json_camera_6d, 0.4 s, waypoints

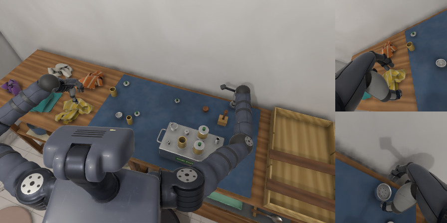R 412 -63 1229, 1 59 81, 44 -73 53, 61, tips 15 9 124, 23 85 126, 6 85 126, -10 40 66, -22 39 59. L -444 -79 1004, 0 59 81, -1 81 -59, 59, tips 15 -9 124, 24 -84 125, 6 -84 125, -10 -40 66, -21 -39 59. Base. Camera 1029, -1 -59 -81
{"right": {"position": [0.412, -0.063, 1.229], "rotation": [-0.899, -0.348, 0.266, 0.438, -0.729, 0.527], "gripper": 0.061, "thumb": [0.015, 0.009, 0.124], "index": [0.023, 0.085, 0.126], "middle": [0.006, 0.085, 0.126], "ring": [-0.010, 0.040, 0.066], "little": [-0.022, 0.039, 0.059]}, "left": {"position": [-0.444, -0.079, 1.004], "rotation": [1.000, 0.002, -0.007, -0.005, 0.806, -0.592], "gripper": 0.059, "thumb": [0.015, -0.009, 0.124], "index": [0.024, -0.084, 0.125], "middle": [0.006, -0.084, 0.125], "ring": [-0.010, -0.040, 0.066], "little": [-0.021, -0.039, 0.059]}, "base": [0.000, 0.000, 0.000]}

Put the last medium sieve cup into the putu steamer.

{"right": {"position": [0.411, -0.062, 1.231], "rotation": [-0.899, -0.348, 0.266, 0.438, -0.728, 0.527], "gripper": 0.062, "thumb": [0.015, 0.008, 0.124], "index": [0.023, 0.085, 0.126], "middle": [0.006, 0.085, 0.126], "ring": [-0.010, 0.040, 0.066], "little": [-0.021, 0.039, 0.059]}, "left": {"position": [-0.444, -0.079, 1.004], "rotation": [1.000, 0.002, -0.007, -0.005, 0.806, -0.592], "gripper": 0.060, "thumb": [0.015, -0.009, 0.124], "index": [0.024, -0.084, 0.125], "middle": [0.006, -0.084, 0.125], "ring": [-0.010, -0.040, 0.066], "little": [-0.021, -0.039, 0.059]}, "base": [0.000, 0.000, 0.000]}
